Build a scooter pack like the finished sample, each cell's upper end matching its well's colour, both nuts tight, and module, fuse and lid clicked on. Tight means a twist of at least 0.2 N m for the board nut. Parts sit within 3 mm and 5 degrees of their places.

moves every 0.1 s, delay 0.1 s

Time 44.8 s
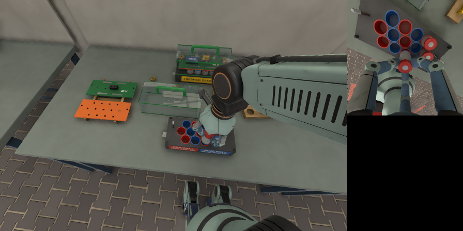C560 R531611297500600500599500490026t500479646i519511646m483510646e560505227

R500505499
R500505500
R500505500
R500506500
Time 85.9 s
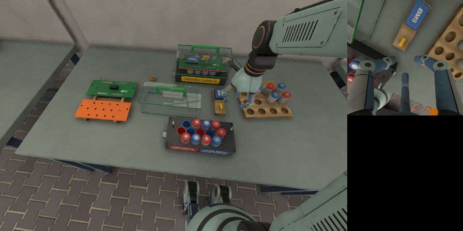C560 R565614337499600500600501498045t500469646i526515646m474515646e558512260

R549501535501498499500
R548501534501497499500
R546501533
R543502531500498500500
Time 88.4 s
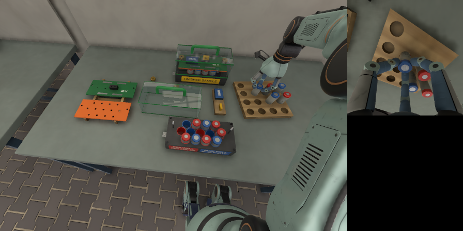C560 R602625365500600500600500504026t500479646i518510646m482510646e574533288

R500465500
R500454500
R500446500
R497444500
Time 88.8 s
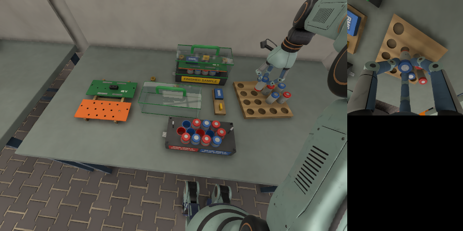C560 R602610365500600500600500504026t500479646i518511646m482510646e573530285

R479457501500501500500
R459475503500502500500
R446488504499502500500
R441496504499502500500
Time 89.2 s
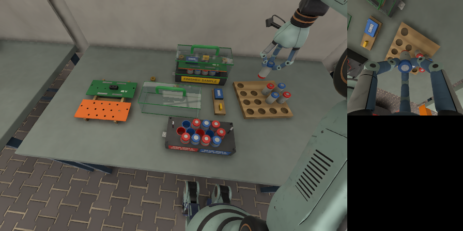C560 R594592365500600501600500503026t500479646i518511646m482510646e568526282

R440500504500502501500
R441500503500502501500
R442500493500502500500
R443500483500502500500
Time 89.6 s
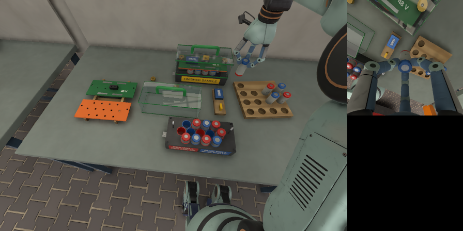C560 R568591366500600500600500500026t500479646i518511646m482510646e559524280

R446499475501502501500
R448499472500502501500
R450499469500502501500
R453499465500502501500
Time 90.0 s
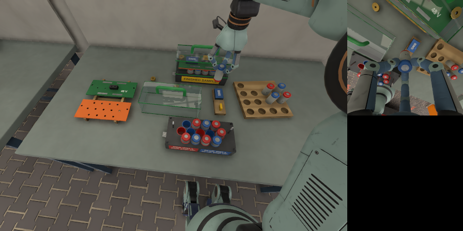C560 R544591357501600500600499497026t500479646i518511646m482510646e552517271

R460499457499502501500
R468499451499502501500
R472499448500503500500
R473500448
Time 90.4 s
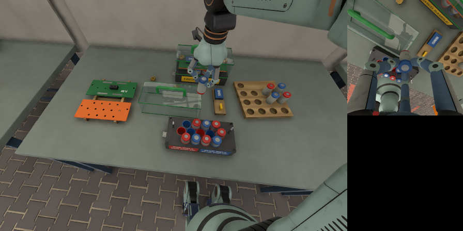C560 R526591338500600500600500494026t500479646i518511646m482510646e551511257

R474507451499502501500
R477517457499502501500
R486530475
R496539492
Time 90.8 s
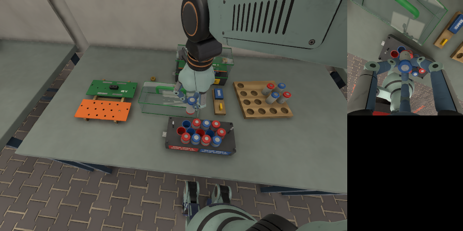C560 R515595317500600501600500490026t500479646i518511646m482510646e554507244

R500536500
R500526500
R500513499
hold
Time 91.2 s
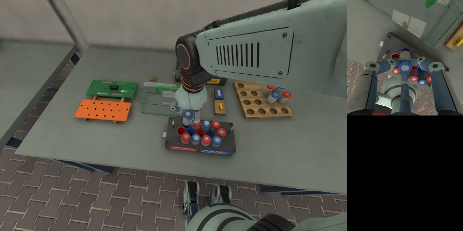C560 R514610315500600500600500490026t500479646i518511646m482510646e552508247

hold
hold
R500501501
R500503501
R501505500i483489490
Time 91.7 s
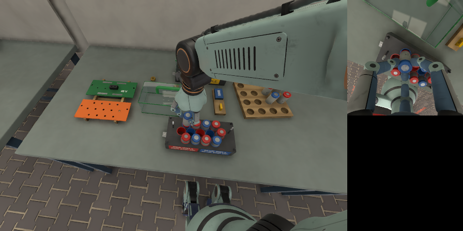C560 R514611315500600500600500490026t500479646i518511646m482510646e552508248

R501505500
R500505500
R500505500
R500505500
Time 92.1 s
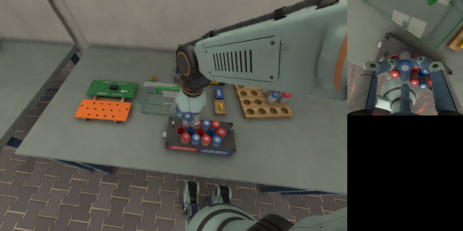C560 R514613315500600500600500490026t500479646i518510646m482510646e551508249

R500505500
R500505500
R501505500
R500506500
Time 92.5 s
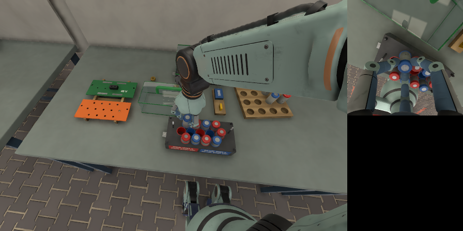C560 R514616315500600500600500490026t500479646i518510646m482510646e551509250

R500506500
R500505500
R500505500
R500505500
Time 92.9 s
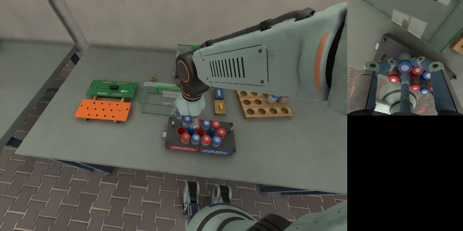C560 R514618315500600500600500490026t500479646i518510646m482510646e550509251

R500505500
R500505499
R500505499
R500504500
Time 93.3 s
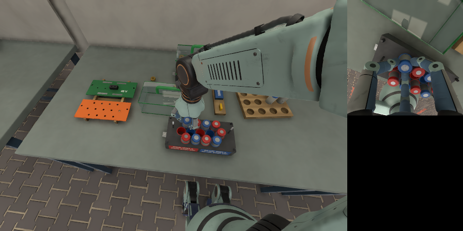C560 R514621315500600500599500490026t500479646i518510646m482510646e550509252

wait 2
R500500500
hold
Rt500508497i489493495m510494495
Rt500501499i498499499m502499499
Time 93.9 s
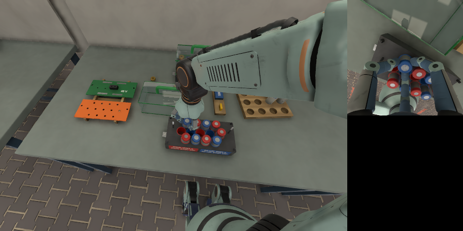C560 R514622315500600500600500490026t500479646i518510646m482510646e549510253

R500499500t500498500i501501500m499501500
Rt500497500i503502500m497502500
R500495500t500494500i506504500m494504500
R500486500t500493500i507504500m493504500
